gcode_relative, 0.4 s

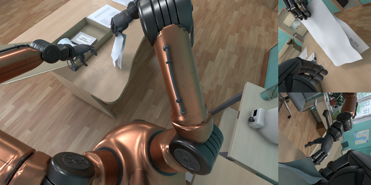R 565 -51 980, 30 32 -90, -28 93 24, 0, tips 14 32 105, 18 43 106, 3 40 106, -10 38 103. L 536 106 884, 12 -12 -98, -65 74 -18, 60, tips 12 -3 104, 18 -76 105, 3 -75 105, -11 -76 102. Camera 41 -16 1401, 43 -12 -90, -26 -97 0

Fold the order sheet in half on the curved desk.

T1 G91 G1 X12.1 Y-3.0 Z-6.7 A5.9 B2.6 C-20.0 S0.0
T2 G91 G1 X0.0 Y0.0 Z0.0 A0.0 B0.0 C0.0 S59.8
